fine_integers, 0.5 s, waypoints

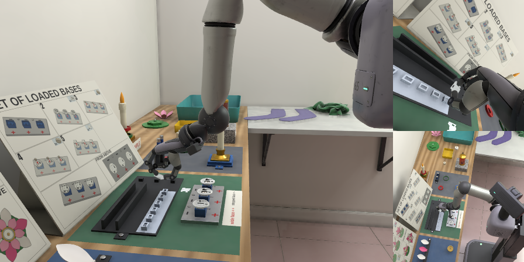R 506 -161 52, 20 1 -98, 95 -24 19, 7, tips 15 26 91, 16 53 91, 6 37 54, -9 36 48. Base. Camera 304 532 353, 16 -96 -25, -99 -16 -1
50604,-16111,5154,23690,18632,2469,687,1473,2561,9088,1552,5284,9069,557,3732,5421,-851,3577,4836,0,0,0

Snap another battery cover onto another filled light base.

49613,-13501,5802,30001,6960,3613,0,1525,2920,8892,1611,4918,8882,558,3734,5412,-846,3503,4898,6,1,1
